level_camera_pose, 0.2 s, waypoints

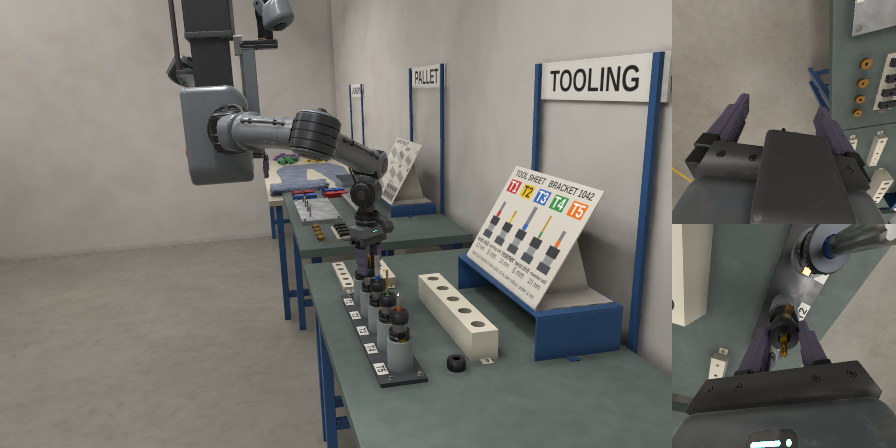R 65 479 1384, 0 100 0, -72 0 -69, 40. L -358 337 2223, 0 100 0, 97 0 -25, 94. Base. Camera 1446, -1 25 97, 100 5 0
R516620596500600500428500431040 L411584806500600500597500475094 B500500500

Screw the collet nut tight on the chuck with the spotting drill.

R516620596500600500404500470030
